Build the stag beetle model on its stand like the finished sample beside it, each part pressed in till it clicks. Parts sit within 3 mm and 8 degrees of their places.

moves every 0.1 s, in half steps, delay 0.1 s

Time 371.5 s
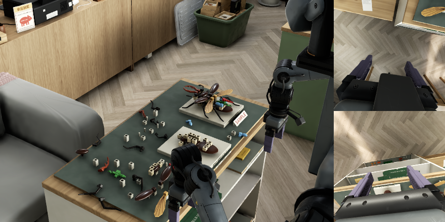C532 R606759603500600500445500417094e666662573 L519757509500600500555500583094e547733429

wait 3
R499500501
R497500503501500501500
R496498504
R494498506501498501500
R493498507503498503500
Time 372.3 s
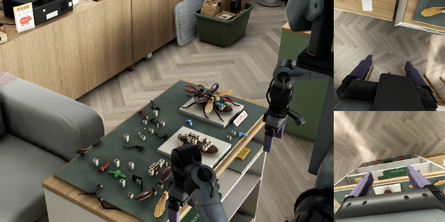C532 R605759604499600501445500417094e666662573 L519757509500600500555500583094e547733429

R493498507503498503500
R493498507503498503500
R490498510504498504500e501508499
R489498511504500504500e503508497
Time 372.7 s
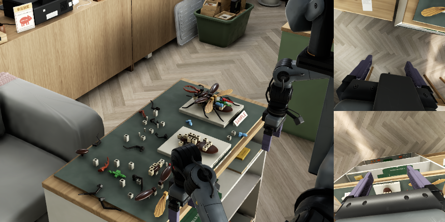C532 R603759605497600503446501416094e666662573 L519757509500600500555500583094e547733429

R490498513504500504500e500508497
R489496514506498506500e501506499
R489496514507498504500e500506500
R488494516507498504500e501504499
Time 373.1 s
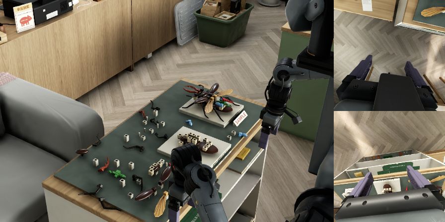C532 R601758608494600507447502415094e667664573 L519757509500600500555500583094e547733429

R486494517506498506500e501504499
R489494520506498506500e503506497
R488492521509498506500e506504497
R488492521509498506500e506502497
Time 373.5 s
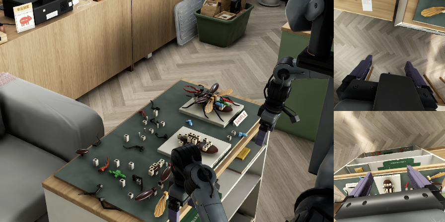C532 R598757612490599512448505415094e667665573 L519757509500600500555500583094e547733429

R488490524509498506500e503506497
R489490526509498506500e507506496
R491488527510498507500e507506496
R491486530511500505500e506504497
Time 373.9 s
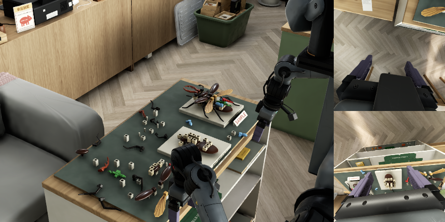C532 R595754618485597518449508414094e668666572 L519757509500600500555500583094e547733429

R492486531511500505500e503506497
R492484531511500505500e506504497
R496482533511500505500e507504496
R495480534511500505500e507506496
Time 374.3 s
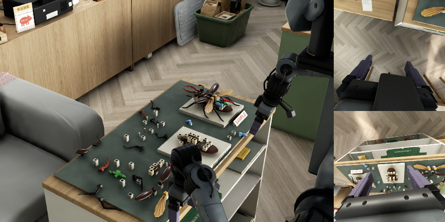C532 R594751625481595526449513415094e669667572 L519757509500600500555500583094e547733429

R493480533511500505500e507506496
R488480530510502510500e507506496
R481484523507500513500e507510496
R468488513502498516500e503512497
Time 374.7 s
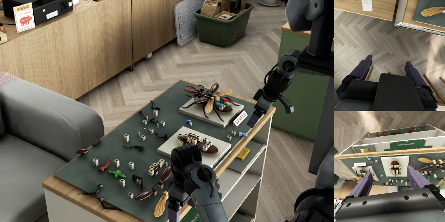C532 R592747631476591534447517417094e671669571 L519757509500600500555500583094e547733429

R449494498496498524500e499516499
R432496481488496533500e501524496
R420500464479492541500e500534494
R410494452472490549500e501540490
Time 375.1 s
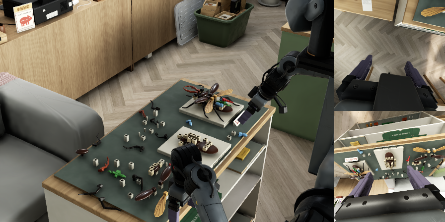C532 R579745630457586527448501415094e670675570 L519757509500600500555500583094e547733429

R407486441467488557500e504544487
R413472435464488563500e507554482
R430458437464486566500
R451446447466486567500
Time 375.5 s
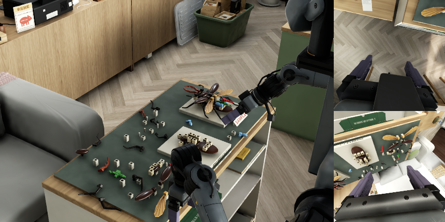C532 R560741617422563503464459416094e672686566 L519757509500600500555500583094e547733429

R477434461473486568500
R502420472483488572500
R525402488500492581500
R543386511530502590500
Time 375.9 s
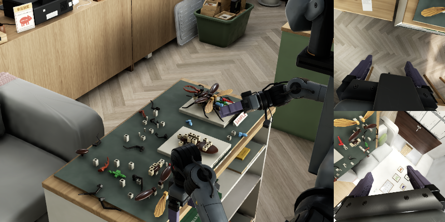C532 R557725609402513487502436423094e676699557 L519757509500600500555500583094e548733429

R543380530561522590500
R532388539578544578500
R516400541579560565500
R506410540572568555500
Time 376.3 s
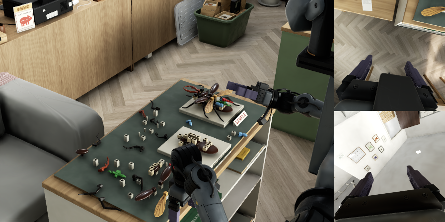C532 R565700616410457498509484402094e671715547 L519757509500600500555500583094e547733429

R502414535563574547500e426564473
R502418533556580540500e418558473
R508422530547584537500e412548476
R512426528540586533500e409538479
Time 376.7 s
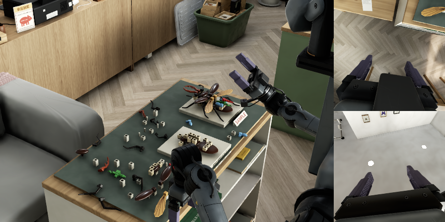C532 R566684623431429514460522411094e659725543 L519757509500600500555500583094e547733429

R517430525532588531500e403532479
R527430524523592531500e398524479
R540428525513596532500e389514482
R563424527505600535500e380500486
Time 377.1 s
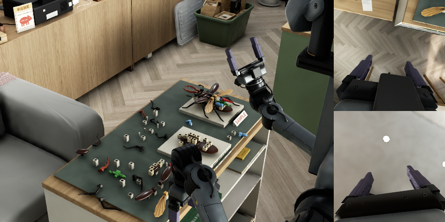C532 R572666629472409531406520473094e632732538 L519757509500600500555500583094e547733429

R591422530498596540500e375484493
R616428532494584544500e383466503
R640442530492568548500e396452516
R657460524497554552500e410442524
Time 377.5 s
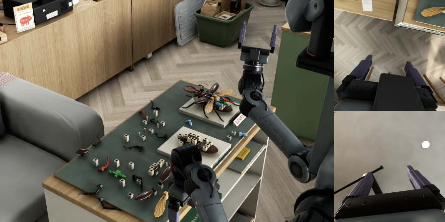C532 R594650636524410535409491539094e607726539 L519757509500600500555500583094e547733429

R662482517501544551500e421436530
R656506509504538551500e431430531
R644528501502534552500e437426531
R623548494501532551500e442422528
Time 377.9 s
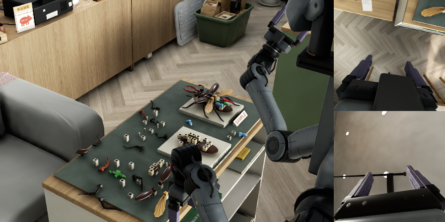C532 R628648639566428520436460566094e592711545 L519757509500600500555500583094e547733429

R597564489499530550500
R572576486497526550500
R546582484494522547500
R520584483492520545500
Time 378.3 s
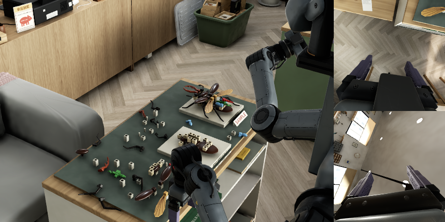C532 R647663636591458504470444578094e581693550 L519757509500600500555500583094e547733429

R495584482489518545500
R473578482488514544500
R453572482488508541500
R439560483488506538500
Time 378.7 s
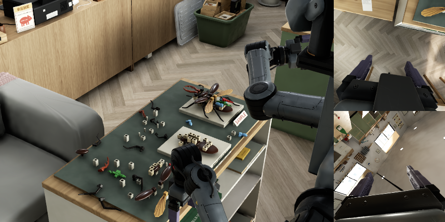C532 R644681632599489495498446584094e575675551 L519757509500600500555500583094e547733429

R429548484488504538500
R425536486492502540500
R431524488495500540500
R442512491499500538500
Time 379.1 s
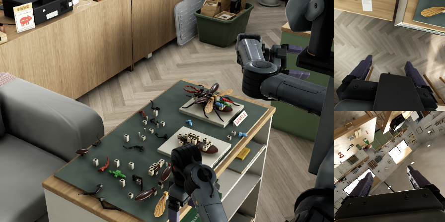C532 R628691629598518493514455588094e572656550 L519757509500600500555500583094e547733429

R457506495506504540500e516422507
R472504498512508542500e529422514
R486502503516512544500e533424515
R496502504519516544500e538430515
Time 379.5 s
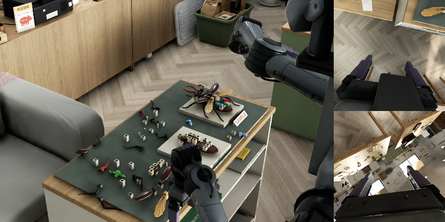C532 R620692628588547492531457585094e576639552 L519757509500600500555500583094e547733429

R504506504521520545500
R510508504522524546500e548440516
R510510504522528546500e553446518
R509510506521530545500e554450516
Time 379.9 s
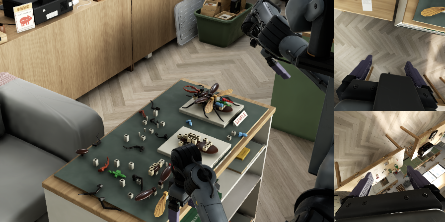C532 R621693629565576490558459570094e587626555 L519757509500600500555500583094e547733429

R504512504519530544500e555454515
R500510503516532544500e555458512
R496508501513532541500e555462509
R493506502512532539500e554466508
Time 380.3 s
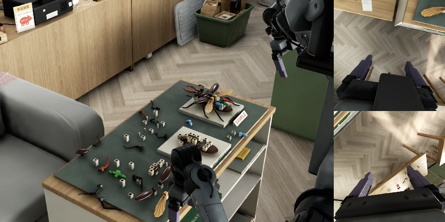C532 R621696630534594490584475548094e599617558 L519757509500600500555500583094e547733429

R489504500510530538500
R487500502508528535500e547476506
R484498502506526534500e545482508
R484498502503524531500e543484505
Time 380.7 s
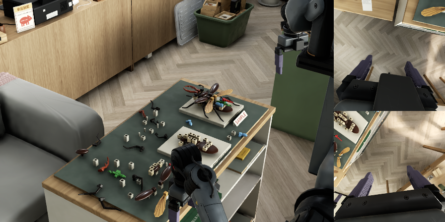C532 R618696630504600492596498526094e609611559 L519757509500600500555500583094e547733429

R484496499502524530500e541486504
R483494500502522527500e537486502
R484494502502518524500e531490502
R487494502500516523500e528492502
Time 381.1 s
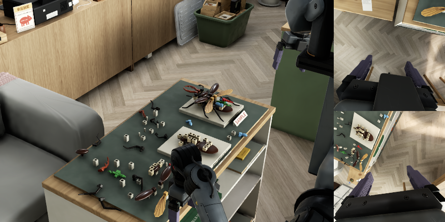C532 R615695630481598495598519510094e617608559 L519757509500600500555500583094e547733429

R490494502499514518500
R489494500499512516500
R492494500499510513500
R494494500499508510500
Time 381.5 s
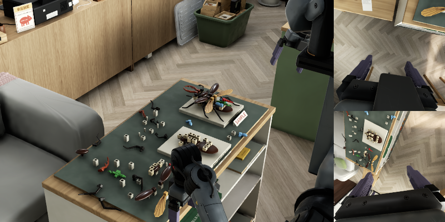C532 R612694630468595497595532499094e623607560 L519757509500600500555500583094e547733429

R494496500500504506500
R497500500500502503500
hold
R500500500
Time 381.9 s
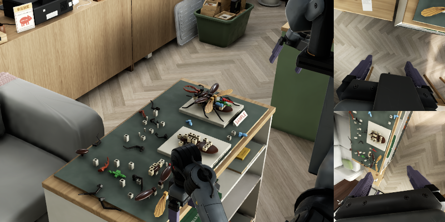C532 R611693630464593498593536496094e624607560 L519757509500600500555500583094e547733429

hold
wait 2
B499498503
B497493510
B495487519
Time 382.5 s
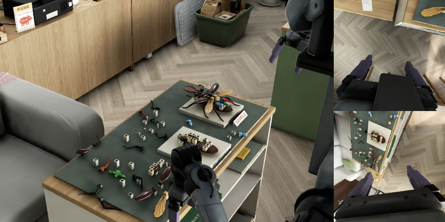C532 R611693631464593498593536497094e623606560 L519757509500600500555500584094e549733429

B493482528
B491476536
B489471543
B488466551
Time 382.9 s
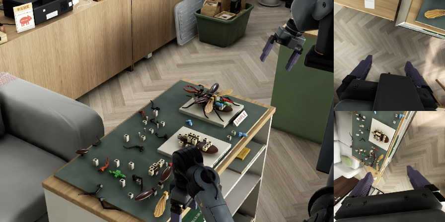C532 R600693636464593494593536506094e619606568 L520757505500600500547500588094e559733429

B486462557
B485458563
B484455568
B484452572
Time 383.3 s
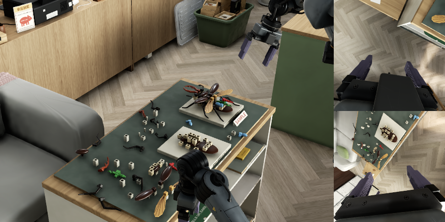C532 R579693642466593488591536523094e609607579 L524757500500600500530500595094e576733431

B483449575
B483447578
B482446580
B482446581
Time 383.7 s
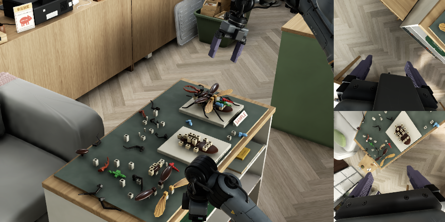C532 R550693645470593480583536543094e594607591 L530757494500600500507500600094e597733439

B482446581
B482447579
B483449577
B484450574
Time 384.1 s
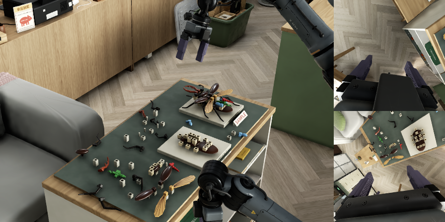C532 R520693640476593474570536562094e576607598 L538757489500600500482500598094e616733452

R499500499499500501500 B484453570
B484456566
R500500500 B486460560
B487464554
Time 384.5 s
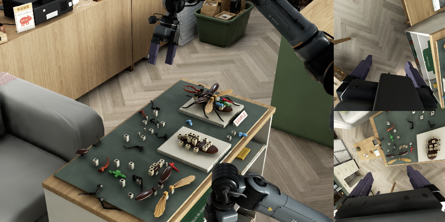C532 R496693630482593468555536575094e559607602 L545757486500600500462500592094e629733466

B489469547
B490474540
B495481532
B501488524
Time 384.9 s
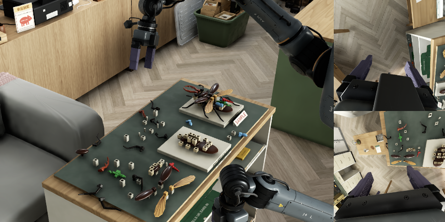C532 R481693621486593466544536582094e549607601 L550757485500600500449500586094e635733476

B503495515
B501499507
hold
hold
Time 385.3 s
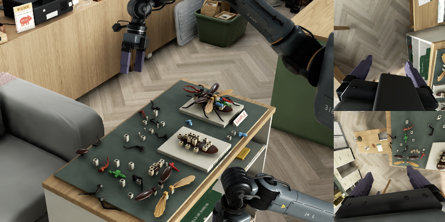C532 R476693615487593466541537584094e546607599 L550757482500600500446500584094e635733476

hold
hold
hold
hold
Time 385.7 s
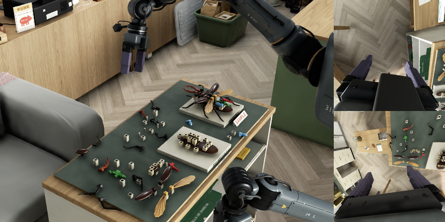C532 R476693616487593466541537584094e546607599 L550757482500600500446500584094e635733476

R500504500 L500504500
R500512500e500512500 L500512500e500512500
R500520500e500522500 L500520500e500522500
R500526500e501526501 L500524500e500528500
R500530500e501530501 L500528500e500530500
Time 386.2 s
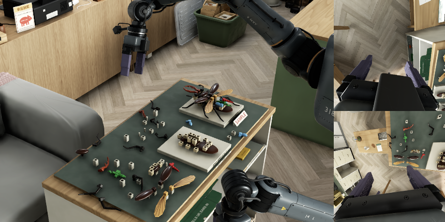C532 R476697616487593466541537584094e546611599 L550761482500600500446500584094e635737476

R500536500e500536500 L500536500e500536500
R500542500e499540499 L500544500e501540499
R500548500e497544497 L500548500e503542500
R500548500e497544497 L500548500e503542500
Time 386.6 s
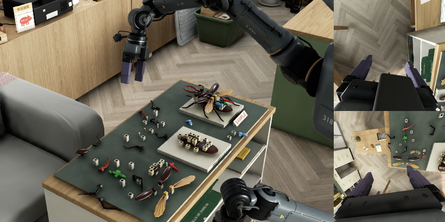C532 R476704616487593466541537584094e546617599 L550768482500600500446500584094e635743476

R501544501e499542499 L501544499e501542501
R500542500e500540500 L500542500e501542501
R500540500e500540500 L501540501e500540500
R500540500e500540500 L501540501e500540500
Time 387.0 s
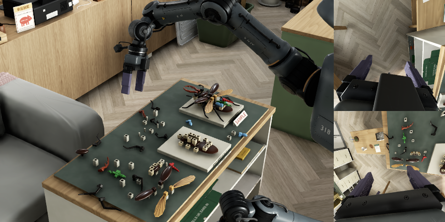C532 R476715616487593466541537584094e545629599 L550779482500600500446500584094e636755476

R500540500e500540500 L500540500e500540500
R500538500e500540500 L500538500e500540500
R500538500e500540500 L500540500e500540500
R500538500e500538500 L500540500e500540500
